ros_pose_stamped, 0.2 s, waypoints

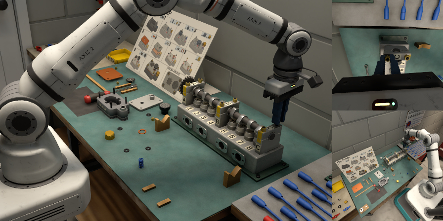R 664 -238 158, -1 1 -100, -99 -11 1, 12. Base. Camera -135 -857 709, 50 72 -48, 83 -56 1
pose: {position: {x: 0.6640, y: -0.2376, z: 0.1580}, orientation: {x: -0.744, y: 0.668, z: 0.004, w: 0.000}}
gripper: {position: 0.0123}
base: {forward: 0.0000, left: 0.0000, turn_left: 0.000}

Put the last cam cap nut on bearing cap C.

pose: {position: {x: 0.6638, y: -0.2376, z: 0.1541}, orientation: {x: -0.673, y: 0.740, z: 0.001, w: 0.003}}
gripper: {position: 0.0068}
base: {forward: 0.0001, left: 0.0000, turn_left: 0.000}
